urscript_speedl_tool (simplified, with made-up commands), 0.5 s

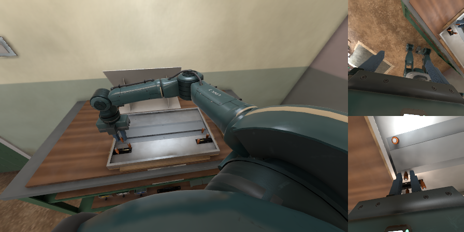R -241 430 328, 0 100 -1, 99 0 14, 21. L -384 114 -4, 0 100 0, 78 0 63, 110. Base. Head -39 42. Camera 486, 0 67 74, 100 0 0

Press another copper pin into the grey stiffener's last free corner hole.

right: speedl(in_tool([-0.001, 0.001, -0.012, 0.00, 0.00, 0.00]), a=5)
right: rq_move(207)
left: speedl(in_tool([0.000, 0.000, 0.000, 0.00, 0.00, 0.00]), a=5)
left: rq_move(0)
set_base([0.000, 0.000, 0.000])
set_head([0.00, 0.00])
